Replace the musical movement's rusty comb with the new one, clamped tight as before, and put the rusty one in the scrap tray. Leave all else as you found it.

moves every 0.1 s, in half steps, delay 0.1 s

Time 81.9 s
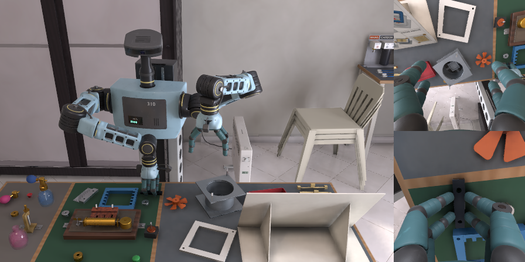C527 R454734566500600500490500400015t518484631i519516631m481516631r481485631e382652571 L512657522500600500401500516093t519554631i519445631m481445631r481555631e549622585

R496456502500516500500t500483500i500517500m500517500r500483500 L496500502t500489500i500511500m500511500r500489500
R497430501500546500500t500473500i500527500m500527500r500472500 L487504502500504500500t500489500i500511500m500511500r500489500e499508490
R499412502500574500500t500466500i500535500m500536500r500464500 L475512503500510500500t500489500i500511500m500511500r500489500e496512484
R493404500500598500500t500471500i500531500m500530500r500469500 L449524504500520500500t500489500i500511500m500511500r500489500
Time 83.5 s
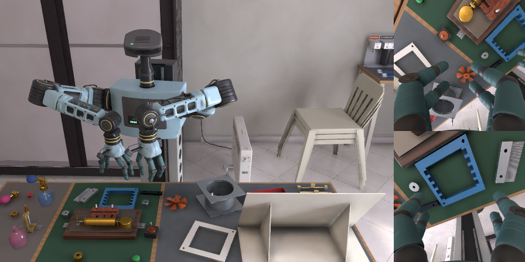C527 R416707561501600499418501557104t518439631i519560632m481561631r481440631e345632591 L456686523501600500441500581032t519525631i519476631m481476631r481524631e518625562

R393502487502608501500 L378562505499550502500e398538464
R401510489502608501500 L378564505499548502500e394544471
R414522492501608503500 L378562505498548503500e390548478
R439546493501608503500 L379562504498548503500e386552487
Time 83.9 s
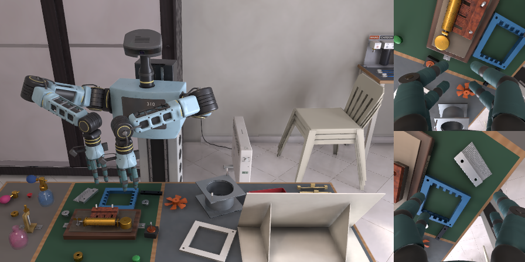C527 R396709559501600500476500597104t518439631i519560632m481561631r481440631e335634601 L432698524501600501470499596032t519525631i519476631m481476631r481524631e500632557

R463566496499604502500 L386562503498548503500e388556496
R483572497499590502500e499526486 L415560502499542502500
R495562501499570502500e496538484 L448554501499532502500
R502538501500544500500e496532488 L478536501499520502500
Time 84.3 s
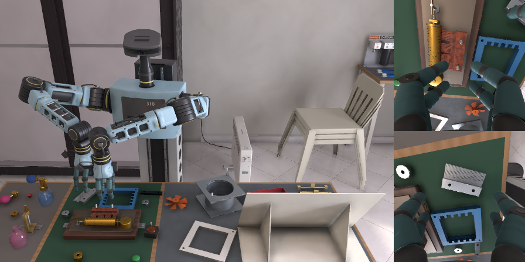C527 R391719558500600500527500596104t518439631i519560632m481561631r481440631e334638601 L417708524501600501493499600032t519525631i519476631m481476631r481524631e484641557

R503518502e497520493
hold
hold
hold
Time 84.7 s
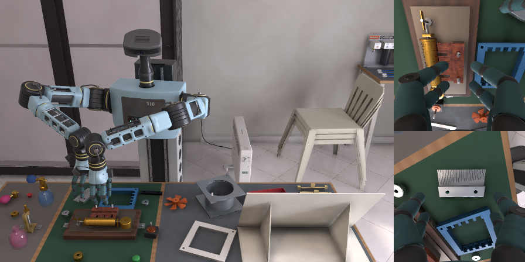C527 R391722558500600500540500592104t518439631i519560632m481561631r481440631e333640600 L415711524501600501500499600032t519525631i519476631m481476631r481524631e483642557

hold
hold
L503498502
R503498502 L505498503
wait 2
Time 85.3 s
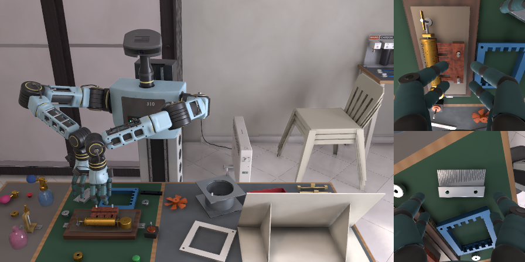C527 R391722558500600500540500592104t518439631i519560632m481561631r481440631e333640600 L415711524500600501500499600032t519525631i519476631m481476631r481524631e483642556

R503500502
hold
hold
R505516503 L503516502
R506534506 L504532500
